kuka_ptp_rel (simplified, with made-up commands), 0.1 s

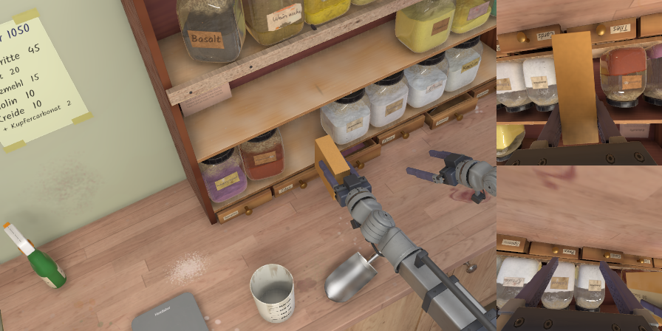R joints 3 2 36 5 -30 -5, 694 -190 74, 87 0 -50, 0 100 0, 80. L joints -7 71 65 54 -13 -55, 809 37 162, 95 -29 -13, 30 96 0, 42. Torso joints 619. Camera 201 598 1184, 56 -30 -77, -59 -79 -13

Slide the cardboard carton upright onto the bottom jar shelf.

L: PTP_REL {A1 -0.27, A2 5.1, A3 5.1, A4 -1.43, A5 0.67, A6 1.71}
L: GRIP(39.1)
